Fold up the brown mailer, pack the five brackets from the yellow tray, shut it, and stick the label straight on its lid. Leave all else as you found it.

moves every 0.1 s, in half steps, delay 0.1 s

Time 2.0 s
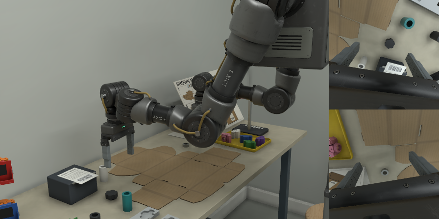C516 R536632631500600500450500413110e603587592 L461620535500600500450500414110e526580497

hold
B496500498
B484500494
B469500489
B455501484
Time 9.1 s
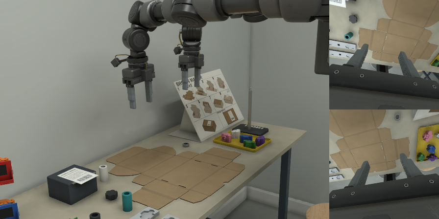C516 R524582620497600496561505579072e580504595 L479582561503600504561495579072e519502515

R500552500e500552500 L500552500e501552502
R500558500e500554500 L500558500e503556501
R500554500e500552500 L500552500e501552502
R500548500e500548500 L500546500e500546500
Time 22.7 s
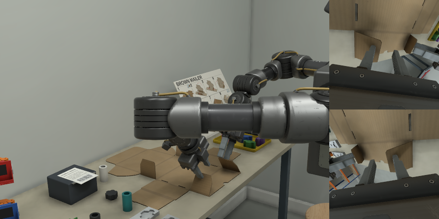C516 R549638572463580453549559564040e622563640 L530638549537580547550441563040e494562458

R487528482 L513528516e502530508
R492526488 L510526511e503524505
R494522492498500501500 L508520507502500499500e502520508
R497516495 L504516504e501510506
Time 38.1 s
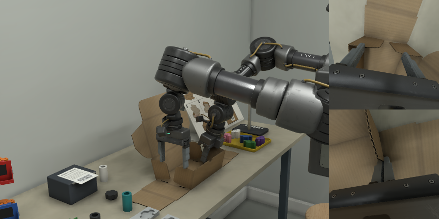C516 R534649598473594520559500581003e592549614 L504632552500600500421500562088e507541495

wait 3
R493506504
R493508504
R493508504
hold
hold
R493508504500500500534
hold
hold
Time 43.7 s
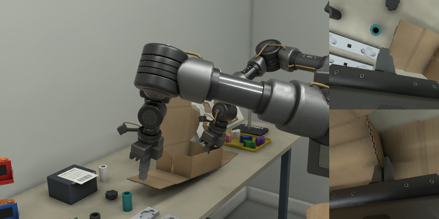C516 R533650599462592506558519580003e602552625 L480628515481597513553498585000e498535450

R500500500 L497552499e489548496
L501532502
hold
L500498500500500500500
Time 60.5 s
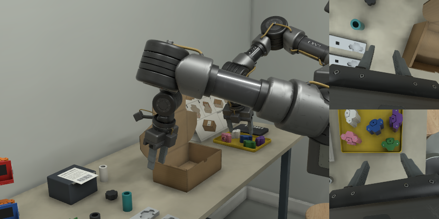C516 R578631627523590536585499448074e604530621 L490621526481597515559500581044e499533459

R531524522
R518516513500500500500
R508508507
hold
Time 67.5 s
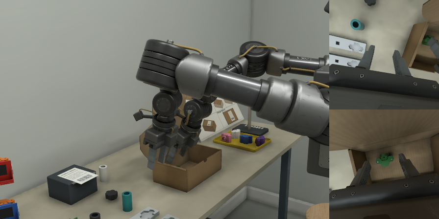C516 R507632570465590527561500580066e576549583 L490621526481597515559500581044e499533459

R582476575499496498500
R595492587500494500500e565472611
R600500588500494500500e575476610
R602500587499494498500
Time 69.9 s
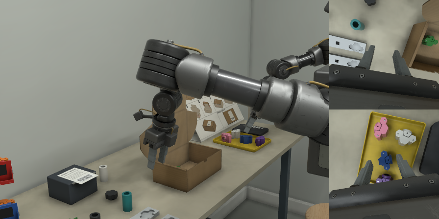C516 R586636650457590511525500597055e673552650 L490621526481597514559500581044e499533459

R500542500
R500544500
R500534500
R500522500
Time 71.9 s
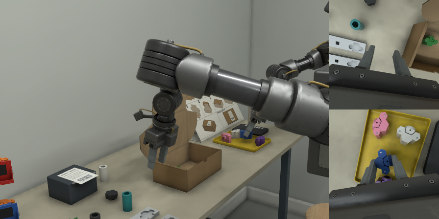C516 R585641650457590511525500597036e671554650 L490621526481597514559500581044e499533459

R434466426502516499500
R423476413499518498500
R419476411499518498500e366460473
R421476410500518500500
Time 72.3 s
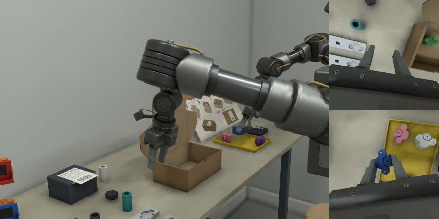C516 R573632636459590515535500594036e654547649 L490621526481597514559500581044e499533459

R424476411501520502500
R424476411500520500500
R422478412500518500500
R416480412500516500500e383472422
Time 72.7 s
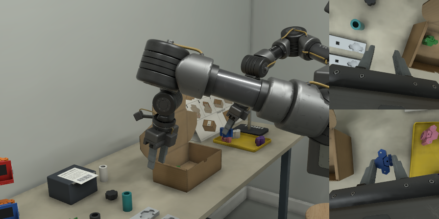C516 R557627617461590521547500588036e626540639 L490621526481597514559500581044e499533459

R412486419500514500500e391480416
R408490423500510500500e401492415
R406496429500508500500e410506413
R402498430501508502500e417510410
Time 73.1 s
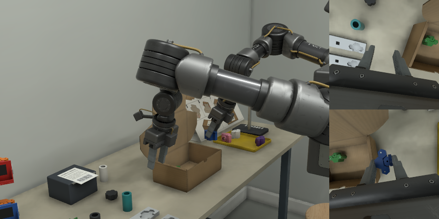C516 R538624600464590525556499583036e602536621 L490621526481597514559500581044e499533459

R403502432499508503500e425514408
R417518441
R440542456501504502500
R466570477
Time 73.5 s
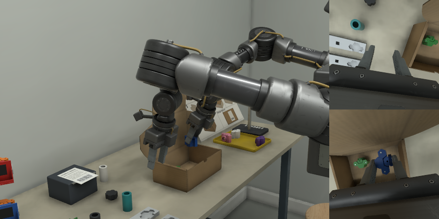C516 R519625586465590526560500580036e587539603 L490621526481597514559500581044e499533459

R488586495
R501582502
R504566503
R503542501
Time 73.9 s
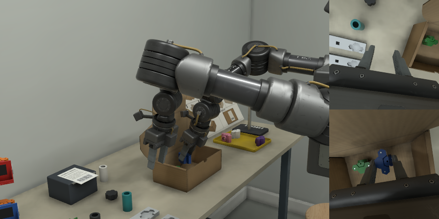C516 R515641582465590527561500579036e581551598 L490621526481597514559500581044e499533459

R500526500500500500512
R500512500
hold
hold
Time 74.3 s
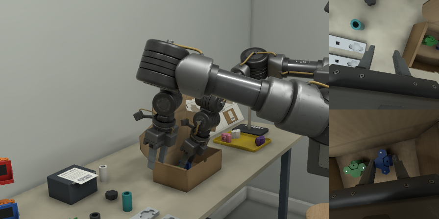C516 R515647582465590527561500579047e581556597 L490621526481597514559500581044e499533459

hold
hold
R500478500
R500454500
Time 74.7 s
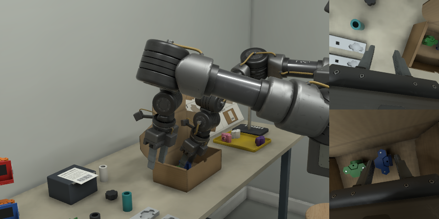C516 R515647582465590527561500579048e581556597 L490621526481597514559500581044e499533459

R503430501
R507420501500500500507e511440504
R527426513497506499500e521442521
R556446528497514499500e533452539
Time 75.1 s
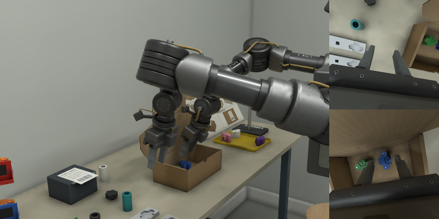C516 R516633583465590527561500579048e582547598 L490621526481597514559500581044e499533459

R584470543495520498500e543462554
R602486552495524498500e552456559
R613498555495526498500e556468562
R613500555495528498500e560474562
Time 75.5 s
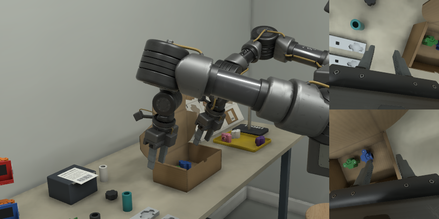C516 R534627592470591529572502569055e591537609 L490621526481597514559500581044e499533459

R610502559492536497500e559468551
R608504564489546496500e564468551
R604506573486560498500e566488556
R599510580483572497500e571504561
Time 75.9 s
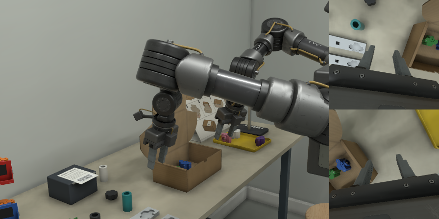C516 R556627605479593530589506546055e604531620 L490621526481597515559500581044e499533459

R594510585482576496500
R596510584482578496500
R591508579483578497500
R593510579483578497500
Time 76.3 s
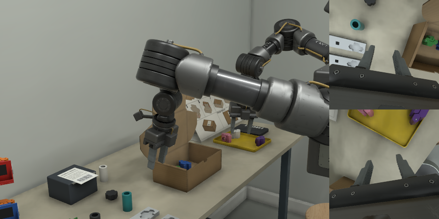C516 R576629622496597525599506492055e620533634 L490621526481597514559500581044e499533459

R589510574485574496500e589516543
R582514571485566496500e584516534
R566520556490544498500
R552524541495520498500 L499500498
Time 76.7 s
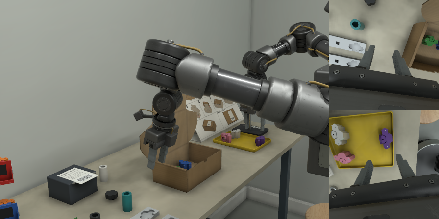C516 R594632637507599512583501444055e639537643 L490621526481597514559500581044e499533459

R535522525499506498500
R524518517
R511512508
hold
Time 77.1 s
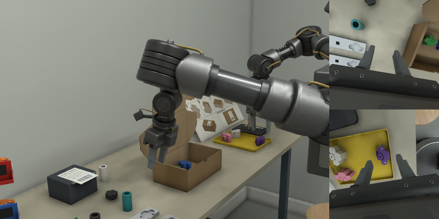C516 R601636643509599510579499439055e647541646 L490621526481597514559500581044e499533459

hold
hold
R498512501
R499528503
R499542503
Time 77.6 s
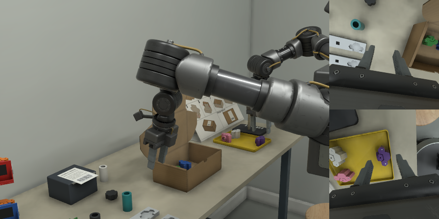C516 R600637643509599511580500440055e647542647 L490621526481597514559500581044e499533459

R499546503
R499536503
R499522503501500502500
hold
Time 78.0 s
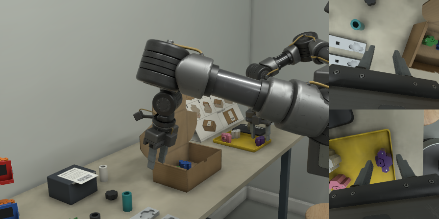C516 R600646643509599511580499440055e645547647 L490621526481597514559500581044e499533459

R500502500
hold
R500500500500500500460
R500500500500500500460
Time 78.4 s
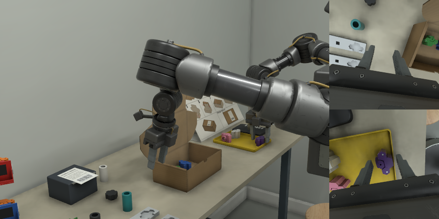C516 R600647644508599511580500440055e645548648 L490621526481597514559500581044e499533459

R500500500500500500460
R500500500500500500460
R499500498500500500490
R499500498500500500490
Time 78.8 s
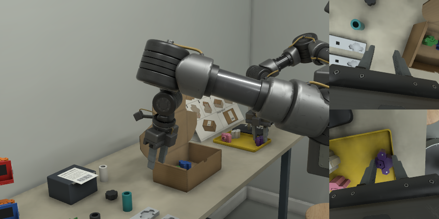C516 R600647644508599511580500440036e645548647 L490621526481597514559500581044e499533459

R500500500500500500490
hold
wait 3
R502476499
R498454496500498500500e504468496
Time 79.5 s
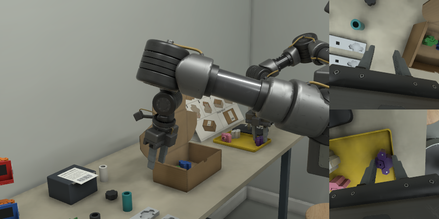C516 R600647644508599511580500440036e645548647 L490621526481597514559500581044e499533459

R487440488500490500500e496458491
R471442474500478500500e479458486
R441452449500456500500
R417468428501438497500
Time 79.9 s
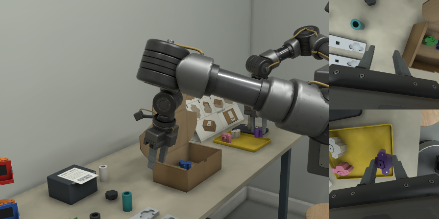C516 R597636641507599512584501446036e645541646 L490621526481597514559500581044e499533459

R402476417502428499500
R401476413500428500500e410474455
R401474413498428501500e414472449
R403476414498428501500e420476448
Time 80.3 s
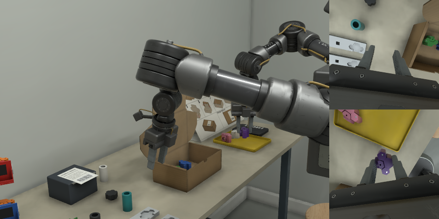C516 R576629623501599514600500498036e627535638 L490621526481597514559500581044e499533459

R403476414500426500500e423480445
R405478413500430500500e425482439
R406482411500440500500e424488433
R408488410499456503500e426494428
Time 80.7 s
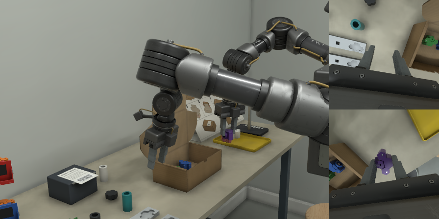C516 R556625604494599513588499547036e610530625 L490621526481597514559500581044e499533459

R410494404499468503500
R413496403500476500500
R414498404500480500500
R413498403500480500500
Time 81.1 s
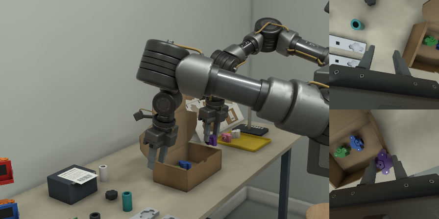C516 R537623584492599511575499566036e594530609 L490621526481597514559500581044e499533459

R413498403499480503500
R417502405499480503500
R427516416501484502500
R442536433501486502500
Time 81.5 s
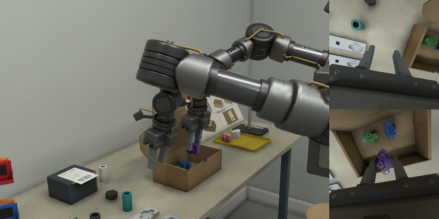C516 R520624564490599509565500576036e581534587 L490621526481597514559500581044e499533459

R465566462e473548446
R488588490e482558482
R499588503e487566502
R503570505e491560504
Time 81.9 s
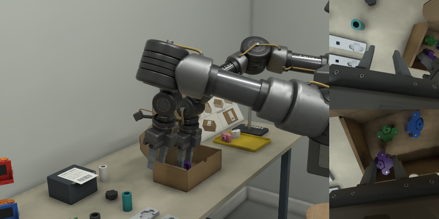C516 R513638557489599509561500579036e574544574 L490621526481597515559500581044e499533459

R501546502500500500500e496544504
R500528500500500500512e497524499
R500512500e499506498
Re500500500
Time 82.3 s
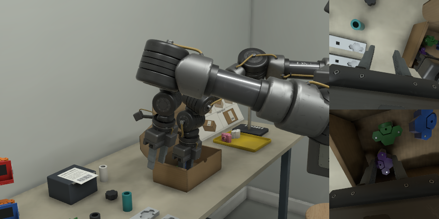C516 R513647557489599508561500579040e573554574 L490621526481597514559500581044e499533459

hold
hold
hold
R500476500
R501452502
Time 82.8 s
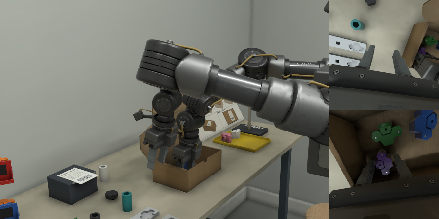C516 R513647557489599508561500579048e573554574 L490621526481597514559500581044e499533459

R501428502
R505416506500500500507
R521428532502506499500
R538450566502514499500
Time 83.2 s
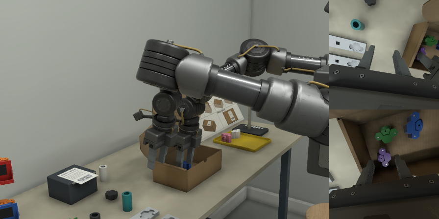C516 R513636557489599509561500579048e575545576 L490621526481597514559500581044e499533459

R552474595502518499500
R561490613502522499500
R564498613502522499500
R565498615502522499500
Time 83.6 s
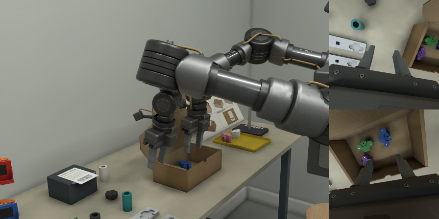C516 R523627575490599511570499571055e582538593 L490621526481597514559500581044e499533459

R564498613503522501500
R564498613503524501500e560488580
R565500613504534498500
R567502616506548499500
